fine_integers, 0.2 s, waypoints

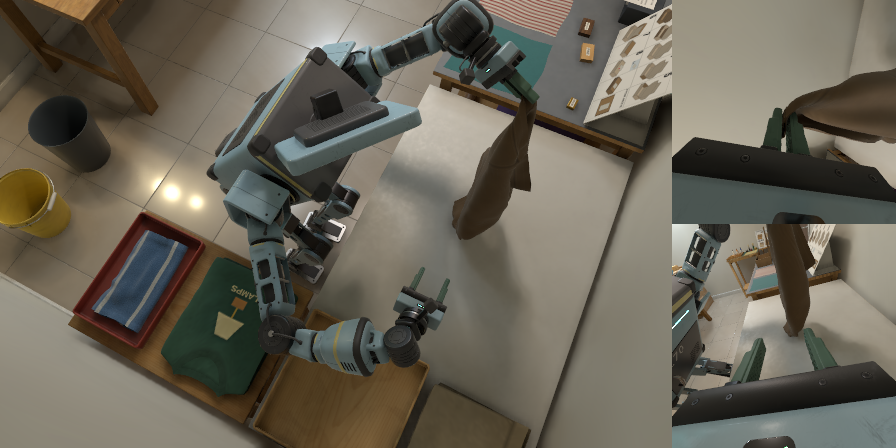R 560 -226 294, -1 94 -33, 100 1 0, 54. L 578 135 593, 91 -20 -36, -33 15 -93, 8. Base. Camera 556 -629 1543, -21 31 -93, 88 47 -4
55960,-22644,29402,-14490,-14594,-10241,5424,57832,13520,59297,-12626,16914,-11013,761,0,0,0

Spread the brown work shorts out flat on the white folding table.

55846,-22353,29593,-14430,-14530,-10289,5424,57557,13613,59585,-11902,17579,-11697,1,1,4,0
